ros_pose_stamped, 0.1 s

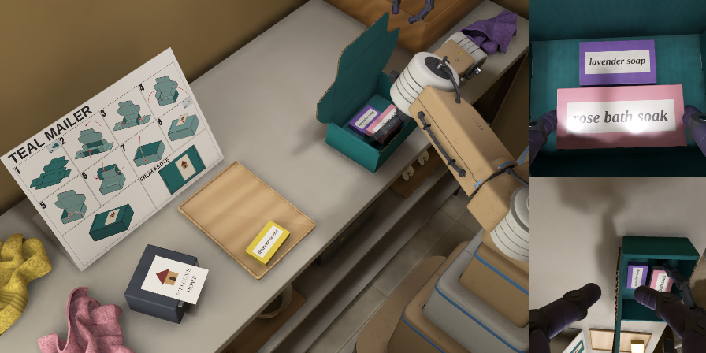R 541 -174 225, 3 34 -94, -100 -2 -4, 29, tips 0 -23 146, 0 22 146. L 430 -10 51, 42 2 -91, 5 -100 0, 104, tips 0 63 146, 0 -58 147. Base. Camera 6 889 1150, 39 -43 -81, -73 -69 1
right_pose: {position: {x: 0.5406, y: -0.1742, z: 0.2253}, orientation: {x: -0.704, y: 0.688, z: 0.112, w: 0.134}}
right_gripper: {position: 0.0290}
right_thumb: {thumb_x: 0.0000, thumb_y: -0.0231, thumb_z: 0.1460}
right_index: {index_x: 0.0000, index_y: 0.0225, index_z: 0.1463}
left_pose: {position: {x: 0.4300, y: -0.0101, z: 0.0513}, orientation: {x: -0.977, y: -0.026, z: -0.213, w: 0.005}}
left_gripper: {position: 0.1043}
left_thumb: {thumb_x: 0.0000, thumb_y: 0.0630, thumb_z: 0.1461}
left_index: {index_x: 0.0000, index_y: -0.0579, index_z: 0.1467}
base: {forward: 0.0000, left: 0.0000, turn_left: 0.000}

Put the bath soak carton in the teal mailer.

right_pose: {position: {x: 0.5404, y: -0.1742, z: 0.2255}, orientation: {x: -0.704, y: 0.688, z: 0.112, w: 0.135}}
right_gripper: {position: 0.0295}
right_thumb: {thumb_x: 0.0000, thumb_y: -0.0232, thumb_z: 0.1462}
right_index: {index_x: 0.0000, index_y: 0.0228, index_z: 0.1464}
left_pose: {position: {x: 0.4300, y: -0.0097, z: 0.0236}, orientation: {x: -0.976, y: -0.025, z: -0.214, w: 0.004}}
left_gripper: {position: 0.0898}
left_thumb: {thumb_x: 0.0000, thumb_y: 0.0480, thumb_z: 0.1477}
left_index: {index_x: 0.0000, index_y: -0.0343, index_z: 0.1472}
base: {forward: -0.0002, left: 0.0000, turn_left: 0.000}
